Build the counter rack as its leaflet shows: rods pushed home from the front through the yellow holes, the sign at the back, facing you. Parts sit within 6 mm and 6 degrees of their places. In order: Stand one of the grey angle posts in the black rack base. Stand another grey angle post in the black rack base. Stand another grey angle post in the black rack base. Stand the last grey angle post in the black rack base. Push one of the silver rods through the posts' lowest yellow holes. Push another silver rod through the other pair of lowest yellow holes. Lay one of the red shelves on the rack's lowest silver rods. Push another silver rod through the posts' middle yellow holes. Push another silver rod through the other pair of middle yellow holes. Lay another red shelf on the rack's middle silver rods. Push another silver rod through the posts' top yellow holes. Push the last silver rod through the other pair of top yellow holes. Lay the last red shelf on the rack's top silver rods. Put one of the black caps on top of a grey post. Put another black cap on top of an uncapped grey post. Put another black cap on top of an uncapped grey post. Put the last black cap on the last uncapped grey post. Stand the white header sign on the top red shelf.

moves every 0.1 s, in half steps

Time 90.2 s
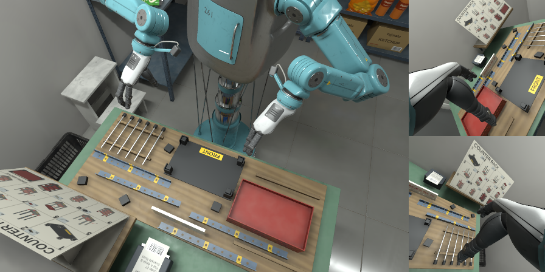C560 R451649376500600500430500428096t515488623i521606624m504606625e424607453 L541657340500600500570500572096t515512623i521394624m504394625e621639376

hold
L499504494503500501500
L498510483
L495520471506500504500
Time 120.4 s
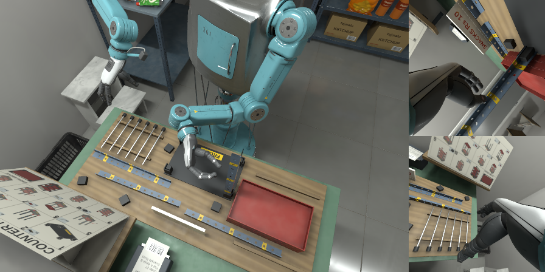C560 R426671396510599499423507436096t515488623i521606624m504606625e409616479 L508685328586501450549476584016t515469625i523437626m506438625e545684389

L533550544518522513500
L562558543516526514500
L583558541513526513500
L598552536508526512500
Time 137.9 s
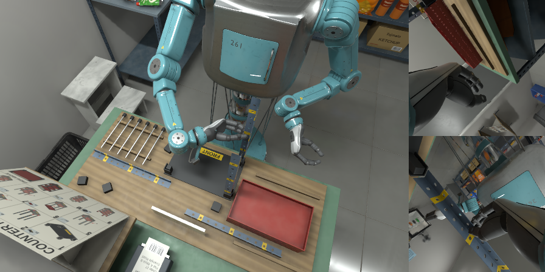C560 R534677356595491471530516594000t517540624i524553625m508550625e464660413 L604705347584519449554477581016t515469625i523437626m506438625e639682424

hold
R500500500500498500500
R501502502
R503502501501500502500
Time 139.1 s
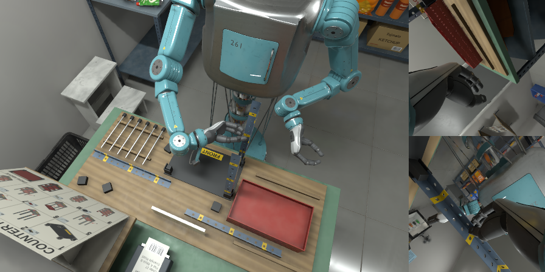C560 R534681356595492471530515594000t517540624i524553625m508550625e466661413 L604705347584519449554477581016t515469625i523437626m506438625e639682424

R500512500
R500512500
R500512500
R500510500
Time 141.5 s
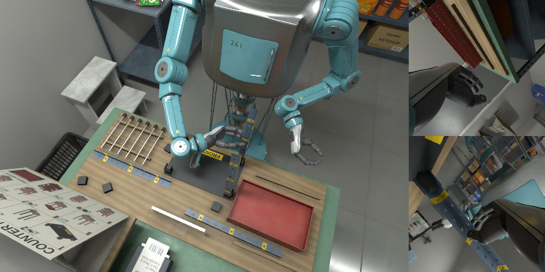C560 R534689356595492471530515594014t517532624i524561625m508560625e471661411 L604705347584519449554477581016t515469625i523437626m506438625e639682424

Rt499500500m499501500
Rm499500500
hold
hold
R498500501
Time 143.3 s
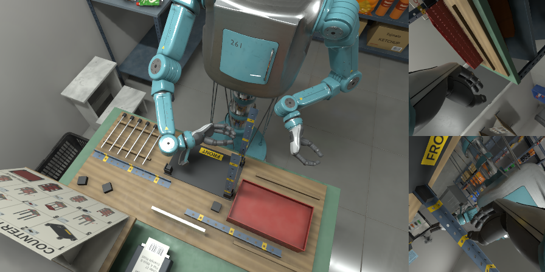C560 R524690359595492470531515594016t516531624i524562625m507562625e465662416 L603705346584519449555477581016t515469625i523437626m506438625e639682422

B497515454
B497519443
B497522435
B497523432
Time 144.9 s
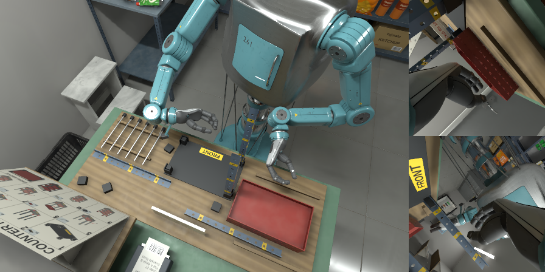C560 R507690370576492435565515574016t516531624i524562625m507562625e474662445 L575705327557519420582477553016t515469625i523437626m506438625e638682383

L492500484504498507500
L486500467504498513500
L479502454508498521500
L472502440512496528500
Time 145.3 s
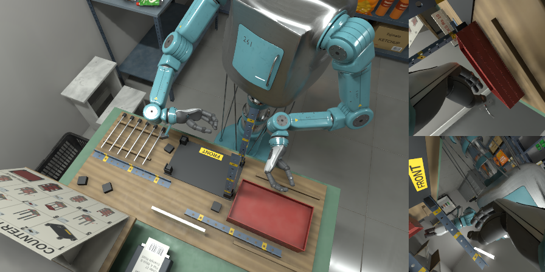C560 R507690370576492435565516574016t516531624i524562625m507562625e474662445 L571706319555529422583485553016t515469625i523437626m506438625e636683380

L468502431513494531500
L465498426514492533500
L464498424517492534500
L463496427519492533500
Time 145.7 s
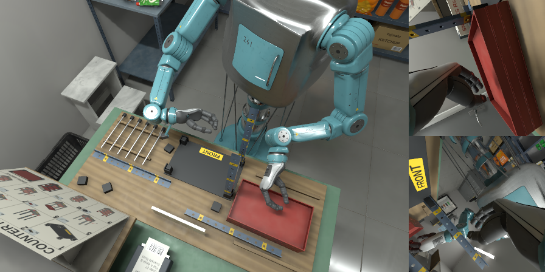C560 R507690370576492435565516574016t516531624i524562625m507562625e474662445 L564706303550550430582499558016t515469625i523437626m506438625e629684374

L462496429521492532500e461498459
L462498434522490531500e459496458
L463498436523490529500
L463498440525488528500
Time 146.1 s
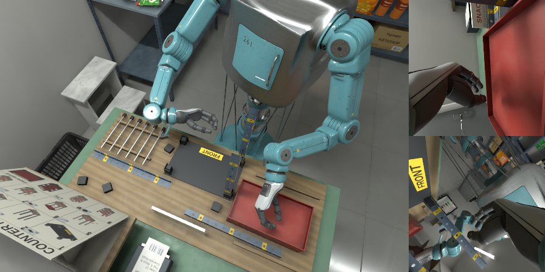C560 R507690370576492435565515574016t516531624i524562625m507562625e474662445 L556707290542571443576506564016t515469625i523437626m506438625e620683365

L463498445525488528500
L463500449526486525500
L463502454527486522500
L462504461529486521500
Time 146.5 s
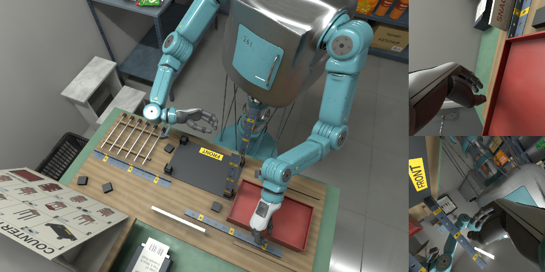C560 R507690370576492435565515574016t516531624i524562625m507562625e474662445 L548708280533587463568506573016t515469625i523437626m506438625e607681358

L461504466528484520500
L459506471529484517500
L457506477529484517500
L451506487530482516500
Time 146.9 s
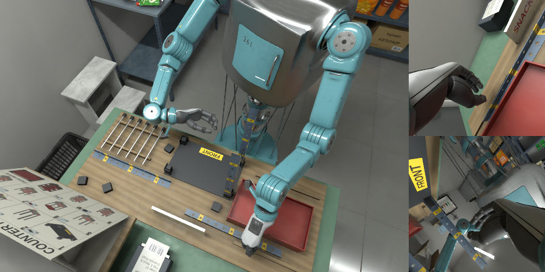C560 R507690370576492435565515574016t516531624i524562625m507562625e474662445 L539710275524596486558497581016t515469625i523437626m506438625e594677351

L446506496530480514500
L438508506530480512500
L436508514530480512500
L439510522527480509500
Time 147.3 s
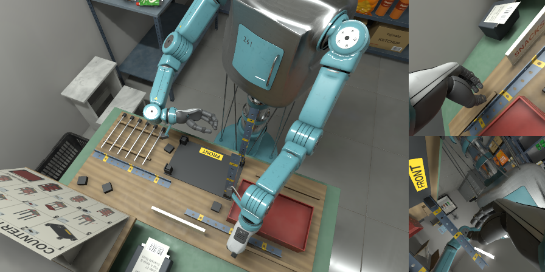C560 R507690370576492435565515574016t516531624i524562625m507562625e474662445 L527711277517598508548484586016t515469625i523437626m506438625e579669347

L447514524523482506500
L462518522518486504500
L476522519511490504500
L490524512
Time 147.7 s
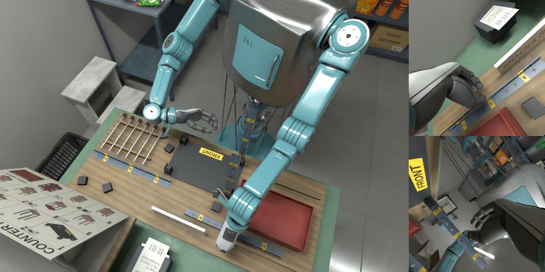C560 R507690370576492435565515574016t516531624i524562625m507562625e474662445 L518716283511597524539474588016t515469625i523437626m506438625e571664346

L499522507
L502514504500500500500
hold
hold
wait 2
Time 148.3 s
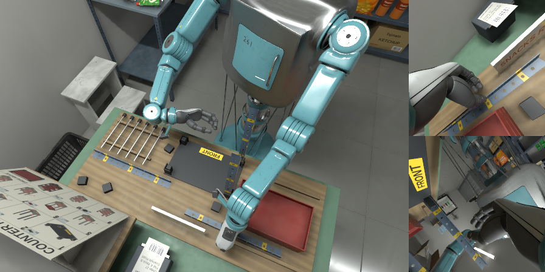C560 R507690370576492435565515574016t516531624i524562625m507562625e474662445 L518718283511597524539474588016t515469625i523437626m506438625e571665347

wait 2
L503508501
L502518504
L504530507
L504536509
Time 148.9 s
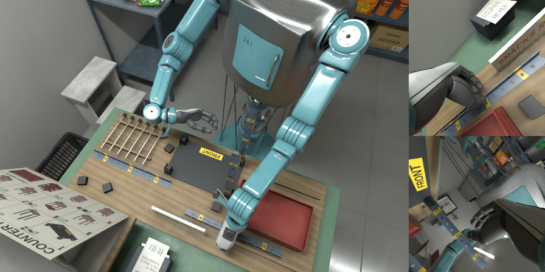C560 R507690370576492435565515574016t516531624i524562625m507562625e474662445 L518721284511597524539474588016t515469625i523437626m506438625e571665348

L504532509
L503522505
L502512504
hold
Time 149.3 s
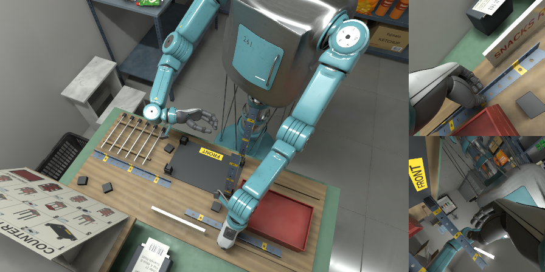C560 R507690370576492435565515574016t516531624i524562625m507562625e474662445 L519726285511596524539474588016t515469625i523437626m506438625e572667349

hold
hold
Lt500496500i501504500m500503500
Lt500494500i501506500m500505500
Lt500494500i500507500m500505500
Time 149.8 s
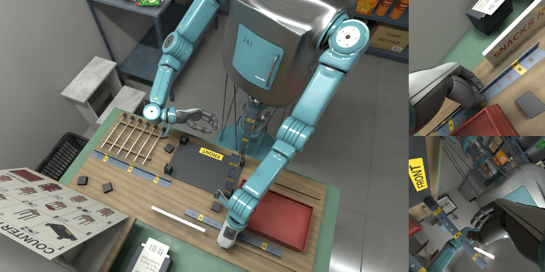C560 R507690370576492435565515574016t516531624i524562625m507562625e474662445 L519726285511597524539474588011t515466625i524440626m506440625e572667349

Lt500494500i500507500m500505500
Lt500495500i500507499m500505500
Lt500494500m500505500
Lt500497499m500501500
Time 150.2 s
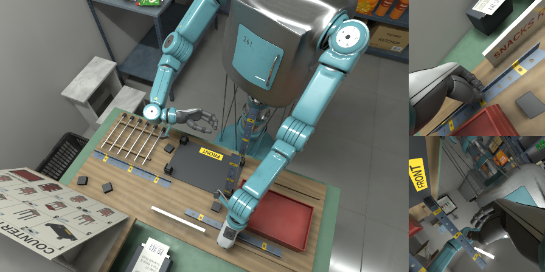C560 R507690370576492435565515574016t516531624i524562625m507562625e474662445 L519726285511597524539474588000t515461625i525446626m507446626e572667349

Lt501488496i498506498m500503498
Lt502480491i497510496m499507495
Lt503475489i496513495m499510494
Li496513494
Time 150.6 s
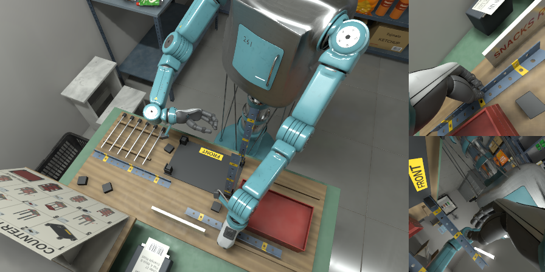C560 R507690370576492435565515574016t516531624i524562625m507562625e474662445 L519727285511597524539474588000t515458624i525447626m506446625e572667349

Li496514494m499511495
Lt504478490
hold
hold
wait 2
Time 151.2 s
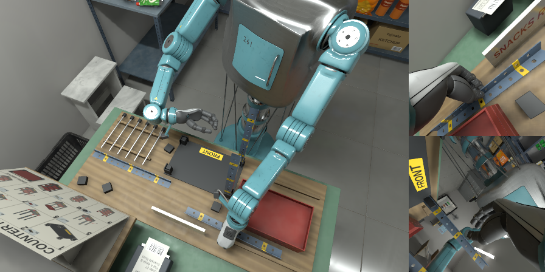C560 R507690370576492435565515574016t516531624i524562625m507562625e474662445 L519727285511597524539474588000t516458624i525447626m507447625e572667349

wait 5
L496492497501504502500
L495484494503508501500
L493472490504514498500
L493460486503520496500
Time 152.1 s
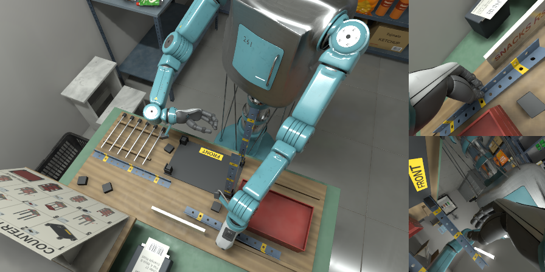C560 R507690370576492435565515574016t516531624i524562625m507562625e474662445 L518724284512596524544473586000t516458624i525447626m507447625e571665347

L496448487504520498500
L501440488504516498500
L504434491504512498500
L507430492503510496500
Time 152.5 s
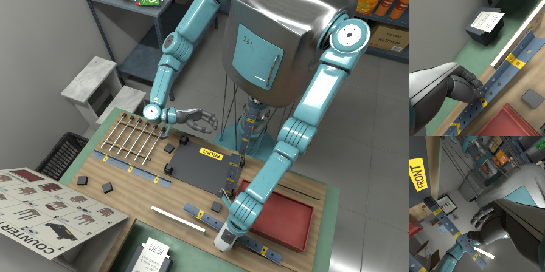C560 R507690370576492435565515574016t516531624i524562625m507562625e474662445 L518712282517595525553470579000t516459624i525447626m507447625e570660343

L506426490502510495500
L500418487498510496500
L488406481491510496500
L480396479486510494500
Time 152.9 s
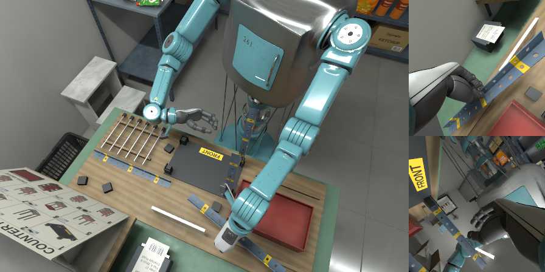C560 R507690370576492435565515574016t516531624i524562625m507562625e474662445 L518695279521595521558470576000t516459624i525448626m507447625e569654340

L471390479484508495500
L467388483481508494500
L462388490477510494500
L458390496475510495500
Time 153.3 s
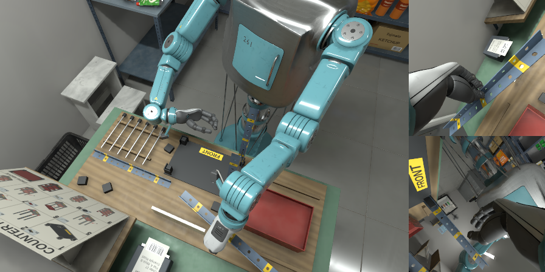C560 R507690370576492435565515574016t516531624i524562625m507562625e474662445 L512672274526596506562478576000t516459624i525448626m507447625e563642337

L454392503475510495500
L453392505475510495500
L453392508472512494500
L452392511471514496500
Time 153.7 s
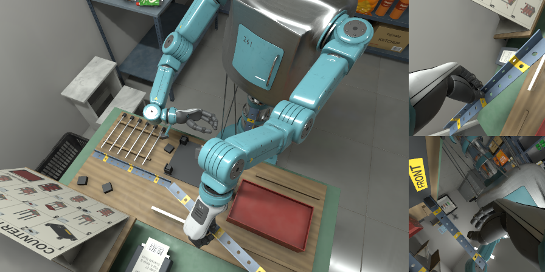C560 R507690370576492435565515574016t516531624i524562625m507562625e474662445 L502649274530594486567490574000t516459624i525448626m507447625e556631338

L450394512470518499500
L449398510470522499500
L448400508470524499500
L447400511470526502500
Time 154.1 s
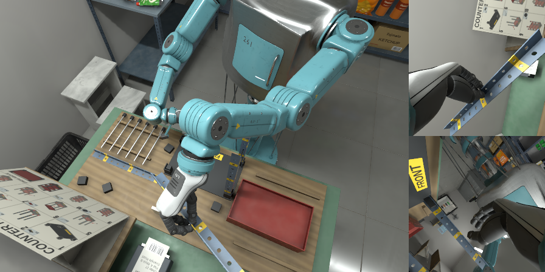C560 R507690370576492435565515574016t516531624i524562625m507562625e474662445 L491627275527588462577504563000t516459624i525448626m507447625e550619341

L451402513468526503500
L452406515468524503500
L454408516468524503500
L457412517468522503500
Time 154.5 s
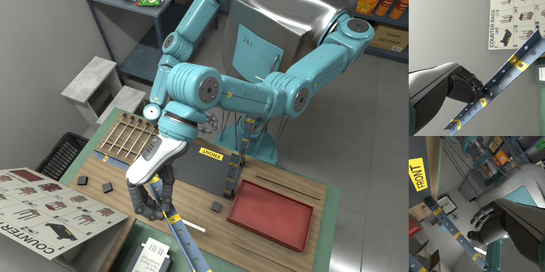C560 R507690370576492435565515574016t516531624i524562625m507562625e474662445 L481607277517577439587518546000t516459624i525448626m507447625e548611344

L464424518470518504500
L472440516475514504500
L481458512483510502500
L486474507489508501500
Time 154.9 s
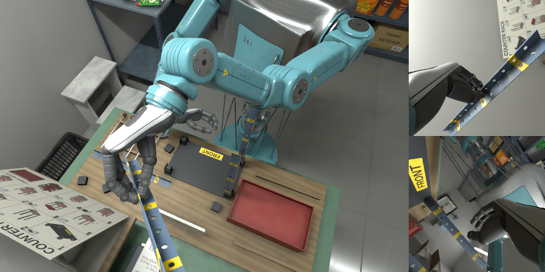C560 R507690370576492435565515574016t516531624i524562625m507562625e474662445 L474593280508565425591526532000t516459624i525448626m507447625e546608346

L493486504
hold
hold
hold
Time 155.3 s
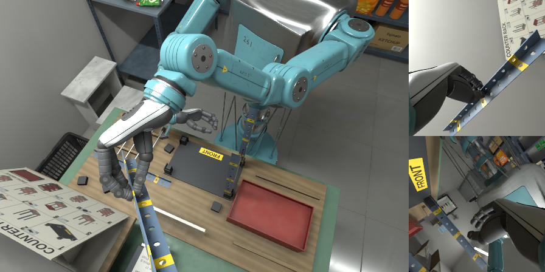C560 R507690370576492435565515574016t516531624i524562625m507562625e474662445 L473592280507564423591527530000t516459624i525448626m507447625e546607346

B501497500
B502490500
B504479500
B507468500
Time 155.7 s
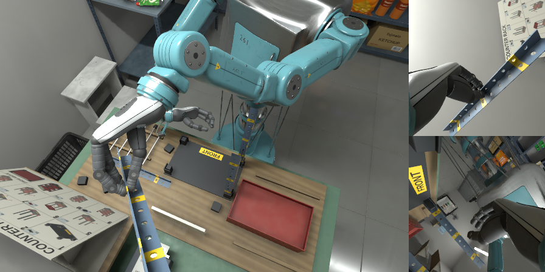C560 R503690372576492435565515574016t516531624i524562625m507562625e471662447 L470592282506564423591527530000t516459624i525448626m507447625e542607349

B509459501
B511451501
B512445500
B513440500
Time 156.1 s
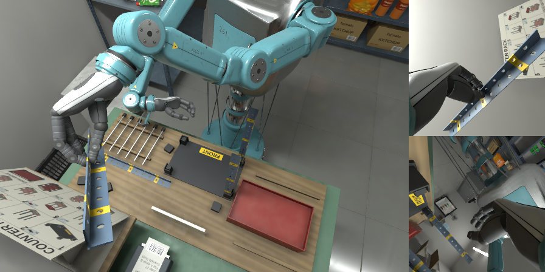C560 R483690386576492435565515574016t516531624i524562625m507562625e453662459 L449592296507564423591527530000t516459624i525448626m507447625e525607361

B513437500
B513436501
B513438501
B513441500
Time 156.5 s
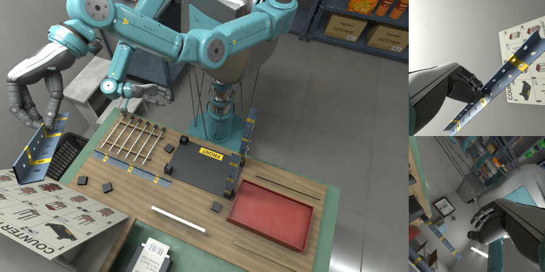C560 R459690403576492435565515574016t516531624i524562625m507562625e429662476 L425592313507564423591527530000t516459624i525448626m507447625e501607377

B512445500
B510452500
B509460500
L506498499498500501500 B507469500
